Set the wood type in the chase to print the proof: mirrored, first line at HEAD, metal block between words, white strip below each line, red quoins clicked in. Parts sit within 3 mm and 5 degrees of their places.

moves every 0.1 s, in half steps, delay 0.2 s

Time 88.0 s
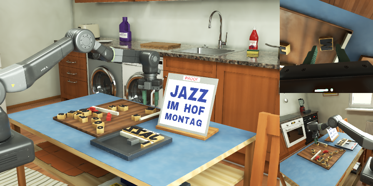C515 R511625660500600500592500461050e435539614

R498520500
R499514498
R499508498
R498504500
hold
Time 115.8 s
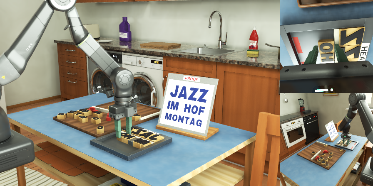C515 R481630572500600500570500571045e428496570

R489478510500512500500
R483486520500524500504
R469490533500538500500
R457490547500550500500
R445488563500556498500
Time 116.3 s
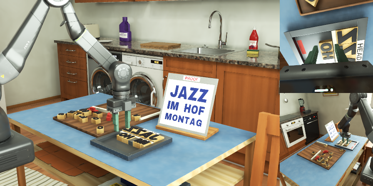C515 R479625575500600500578500562045e424492570

R436486575500560498500
R430488581502562500500
R430492583502562500500
R428496583500562502500
R427498585500562502500
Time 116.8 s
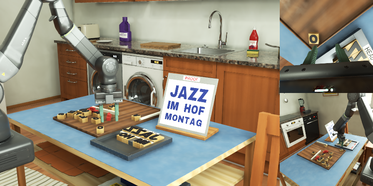C515 R464622594501600500599499513049e413488578

R427500585502562500500
R428504583502560500500
R430508581502560500500
R435510577502562500500
R444508566502560500500
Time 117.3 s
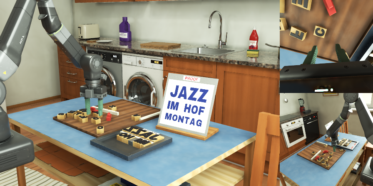C515 R445623617500600500591500458049e401487590

R454508552502554500500
R466506537500544500500
R480504522500530500500
R491500510502516500500
hold
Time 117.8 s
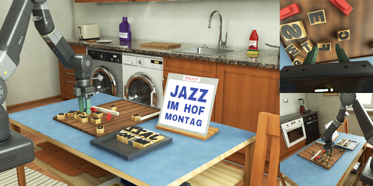C515 R433625632501600499562499421049e394489599

R499498498
hold
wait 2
R500500498
R501500496
hold
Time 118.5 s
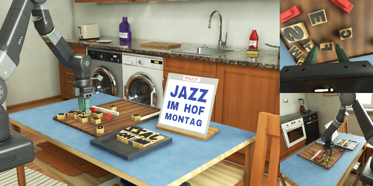C515 R432625633500600500558500419049e393489600

hold
hold
R499510498500498500500
R499520498500496500500
R499524498
R499522498
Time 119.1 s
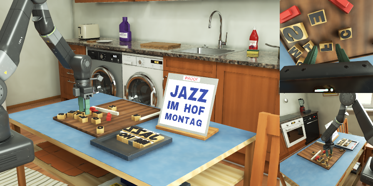C515 R433626632500600500559500419049e394489600

R499516498
R500508500500500500487
R500504500
hold
hold
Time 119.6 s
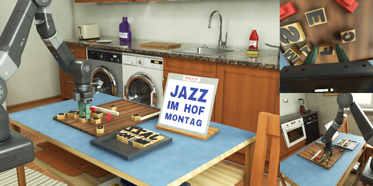C515 R433631632500600500560500420049e396492603

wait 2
R499498498500500500495
R499492498
R499484498
R500474498
R500466498500498500500
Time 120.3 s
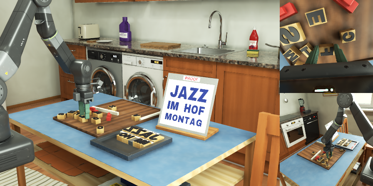C515 R433631632500600500560500420041e395492603

R507466489500486500500
R514474479500474500500
R528478464500458500500
R539482450500444500500
R551482435500436500500
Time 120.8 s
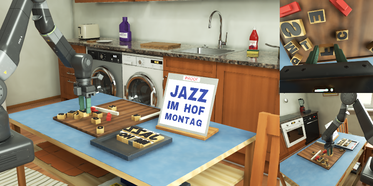C515 R434624630500600500567500426041e394488598

R559484422500432500500
R565488415498430500500
R567492412499428498500
R569498412500428498500
R567502412500430498500
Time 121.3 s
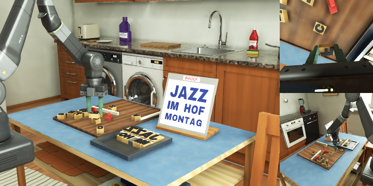C515 R450620610499600500598501481041e401485587

R567506416498430500500
R562510419498430500500
R552512431499432498500
R543508445500438498500
R530506462500452500500
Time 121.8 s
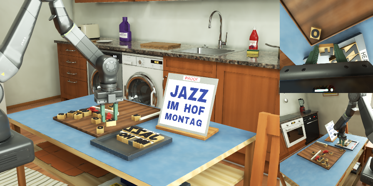C515 R467621587499600500590500544041e413487577

R517504475498466500500
R507500487499482498500
R501498496500494498500
hold
hold
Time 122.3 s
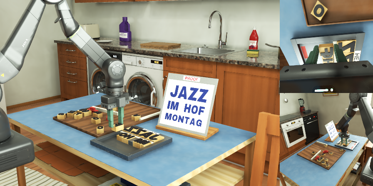C515 R473623580500600500570500571041e419490572

hold
hold
R496498501
hold
R496498501
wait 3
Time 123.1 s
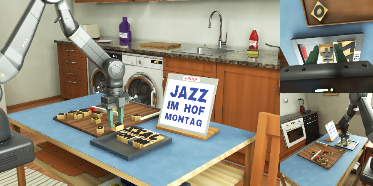C515 R473623580500600500570500571041e418489572

R498506500
R498514500
R499516498
R500514498
R501510496
R503506495
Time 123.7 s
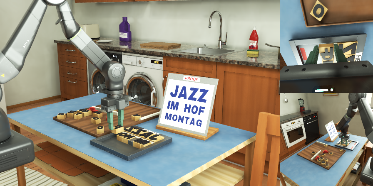C515 R473626580500600500570500571041e420491573

R501508496
R499514498
R498516500
R498514500
R498510500
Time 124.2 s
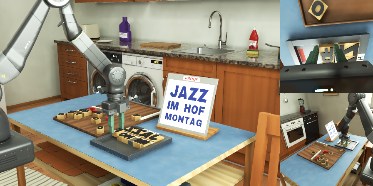C515 R474629579500600500570500571041e422493574

R498506500
hold
hold
R498500500500500500510
R498498500500500500504
hold
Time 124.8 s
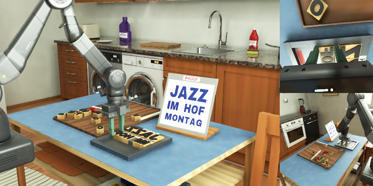C515 R474631579500600500570500571041e424494575

hold
hold
hold
hold
R496490499
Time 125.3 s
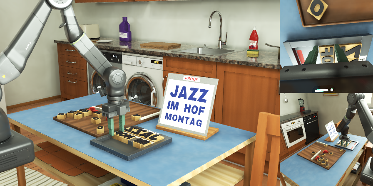C515 R474631579500600500570500571045e424494574

R496482499
R498472500
R498468501
R495466511
R492466523500498500475
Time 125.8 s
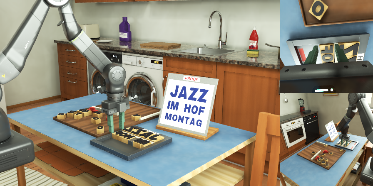C515 R474627579500600500570500571045e422492574

R490470541
R485478558500496500500
R481482578500496500500
R478484589500496500500
R476486597
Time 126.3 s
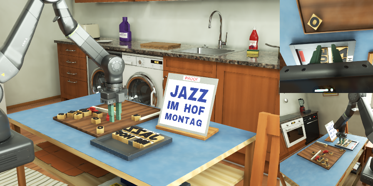C515 R472620590500600500569500573020e416489576

R475490599500496500500
R475492601502496500500
R475494601502496500500
R476498603
R476502603500496500500
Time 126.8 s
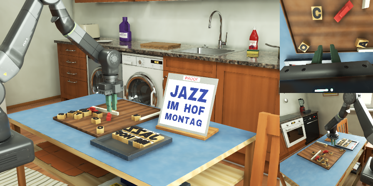C515 R466617616500600500567500575020e410490587

R477504601
R475506599502496500500
R476508597502496500500
R477508593
R482508580500496500500
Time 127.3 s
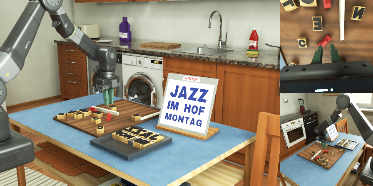C515 R460618644500600500564500577020e406496601

R484506564
R489504543502498500500
R493502527
R497500512
hold
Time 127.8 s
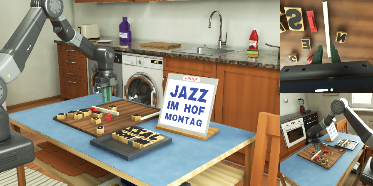C515 R456620662500600500562500578020e404503612

hold
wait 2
R501498496
hold
R501498496
hold
